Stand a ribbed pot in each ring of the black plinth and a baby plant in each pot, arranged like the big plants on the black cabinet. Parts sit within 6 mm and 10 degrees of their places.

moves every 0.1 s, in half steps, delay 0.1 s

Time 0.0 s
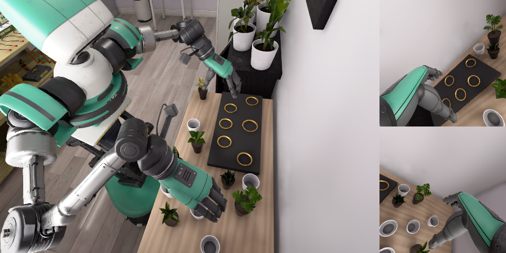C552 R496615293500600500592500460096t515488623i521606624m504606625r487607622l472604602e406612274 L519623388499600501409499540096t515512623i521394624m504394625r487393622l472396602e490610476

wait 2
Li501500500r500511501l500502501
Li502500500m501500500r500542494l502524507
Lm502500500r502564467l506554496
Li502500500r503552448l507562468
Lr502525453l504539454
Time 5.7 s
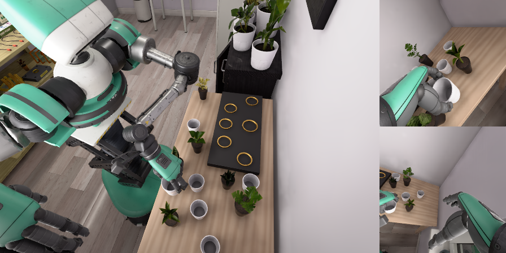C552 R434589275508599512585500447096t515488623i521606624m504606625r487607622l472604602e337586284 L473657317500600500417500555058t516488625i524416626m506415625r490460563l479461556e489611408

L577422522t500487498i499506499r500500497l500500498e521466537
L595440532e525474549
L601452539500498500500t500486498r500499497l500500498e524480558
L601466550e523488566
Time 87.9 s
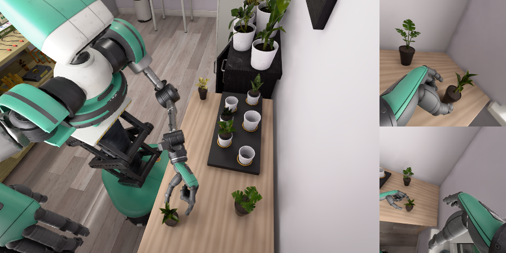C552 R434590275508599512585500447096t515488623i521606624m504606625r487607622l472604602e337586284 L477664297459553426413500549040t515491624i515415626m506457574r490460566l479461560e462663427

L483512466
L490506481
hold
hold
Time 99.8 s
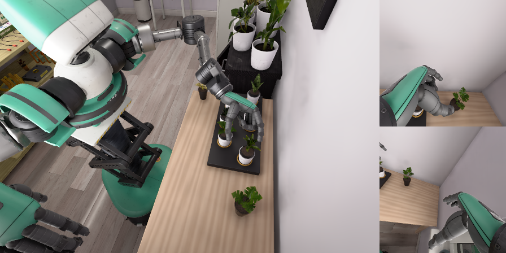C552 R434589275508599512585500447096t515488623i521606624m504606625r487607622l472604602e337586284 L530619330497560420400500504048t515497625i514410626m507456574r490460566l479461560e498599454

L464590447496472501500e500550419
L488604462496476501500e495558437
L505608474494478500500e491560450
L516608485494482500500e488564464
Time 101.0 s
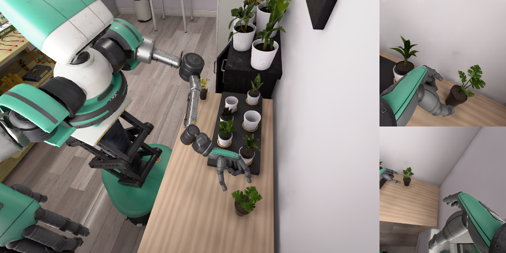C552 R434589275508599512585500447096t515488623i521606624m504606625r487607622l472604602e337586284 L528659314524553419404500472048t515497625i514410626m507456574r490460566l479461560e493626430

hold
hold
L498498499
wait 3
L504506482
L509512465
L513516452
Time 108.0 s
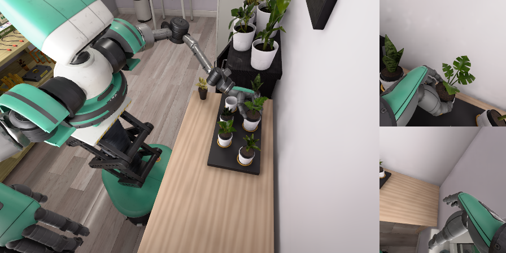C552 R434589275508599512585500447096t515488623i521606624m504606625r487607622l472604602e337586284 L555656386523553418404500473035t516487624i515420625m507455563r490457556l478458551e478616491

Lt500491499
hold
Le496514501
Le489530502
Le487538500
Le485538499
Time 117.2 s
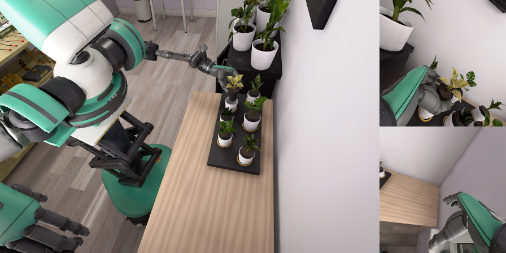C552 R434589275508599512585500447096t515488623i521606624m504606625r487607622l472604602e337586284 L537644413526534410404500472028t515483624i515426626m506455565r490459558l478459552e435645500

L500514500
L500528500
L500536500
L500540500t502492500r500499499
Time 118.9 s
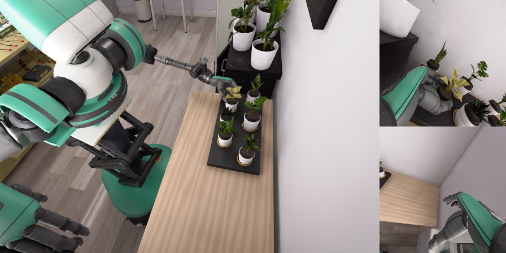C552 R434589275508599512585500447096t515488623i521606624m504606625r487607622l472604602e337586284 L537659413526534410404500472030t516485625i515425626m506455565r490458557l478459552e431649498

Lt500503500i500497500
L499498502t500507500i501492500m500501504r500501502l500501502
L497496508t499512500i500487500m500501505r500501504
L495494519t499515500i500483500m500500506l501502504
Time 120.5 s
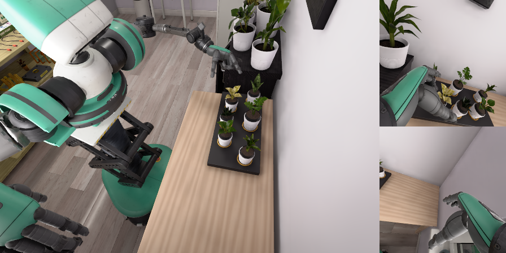C552 R434589275508599512585500447096t515488623i521606624m504606625r487607622l472604602e337586284 L530629421508555417400500491072t515512623i515394624m506456574r490460566l478461559e437617513

L496426441517520500500
L498442452513516500500
L498458465509512499500
L500478483
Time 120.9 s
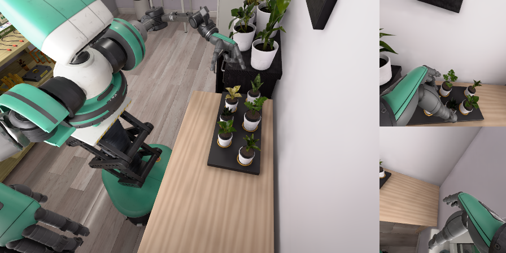C552 R434589275508599512585500447096t515488623i521606624m504606625r487607622l472604602e337586284 L529614410497565424400500504072t515512623i515394624m506456574r490460566l478461559e453607510

hold
hold
hold
hold
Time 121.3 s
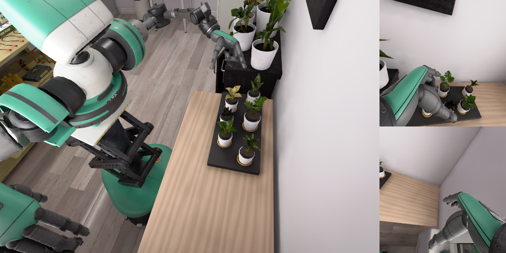C552 R434589275508599512585500447096t515488623i521606624m504606625r487607622l472604602e337586284 L529611407495567426400500507072t515512623i515394624m506456574r490460566l478461559e456604509

hold
hold
hold
hold
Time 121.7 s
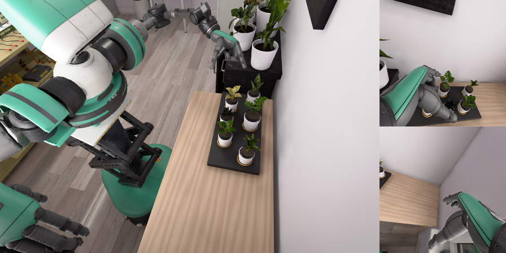C552 R434589275508599512585500447096t515488623i521606624m504606625r487607622l472604602e337586284 L529611407495567426400500507072t515512623i515394624m506456574r490460566l478461559e456605509

hold
hold
hold
hold
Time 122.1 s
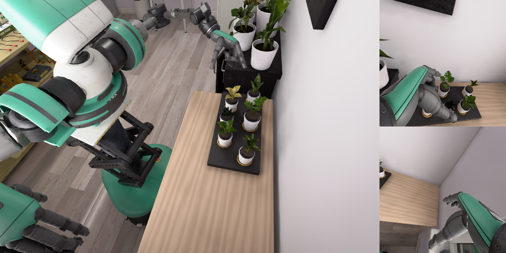C552 R434589275508599512585500447096t515488623i521606624m504606625r487607622l472604602e337586284 L529611407495567426400500507072t515512623i515394624m506456574r490460566l478461559e455605509

done
